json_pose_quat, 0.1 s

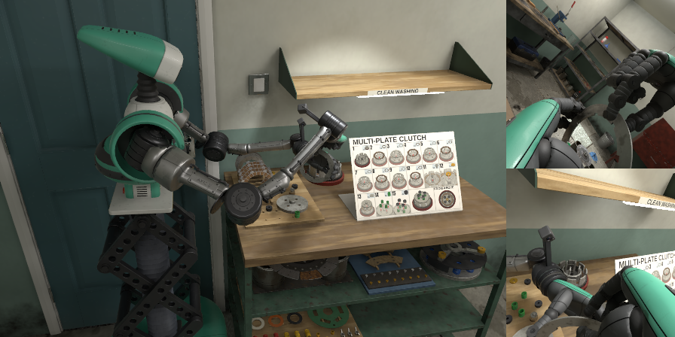R 551 -84 288, -19 42 -89, 69 70 18, 5, tips 15 33 124, 16 61 126, 7 44 72, -10 41 63, -22 40 57. L 539 -96 232, -48 -88 -4, -88 48 -2, 96, tips 15 18 119, 21 -114 120, 4 -109 123, -13 -106 122, -28 -104 102. Base. Camera 143 -1204 801, 15 88 -44, 99 -17 0
{"right": {"position": [0.551, -0.084, 0.288], "rotation": [0.167, -0.352, -0.906, -0.166], "gripper": 0.005, "thumb": [0.015, 0.033, 0.124], "index": [0.016, 0.061, 0.126], "middle": [0.007, 0.044, 0.072], "ring": [-0.010, 0.041, 0.063], "little": [-0.022, 0.040, 0.057]}, "left": {"position": [0.539, -0.096, 0.232], "rotation": [0.593, 0.363, -0.623, 0.358], "gripper": 0.096, "thumb": [0.015, 0.018, 0.119], "index": [0.021, -0.114, 0.120], "middle": [0.004, -0.109, 0.123], "ring": [-0.013, -0.106, 0.122], "little": [-0.028, -0.104, 0.102]}, "base": [0.000, 0.000, 0.000]}

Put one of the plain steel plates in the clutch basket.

{"right": {"position": [0.552, -0.084, 0.290], "thumb": [0.015, 0.032, 0.124], "index": [0.016, 0.060, 0.126], "middle": [0.007, 0.044, 0.074], "ring": [-0.010, 0.041, 0.065], "little": [-0.022, 0.040, 0.058]}, "left": {"thumb": [0.013, 0.015, 0.120], "index": [0.020, -0.105, 0.123], "middle": [0.004, -0.107, 0.123], "ring": [-0.012, -0.104, 0.123]}}
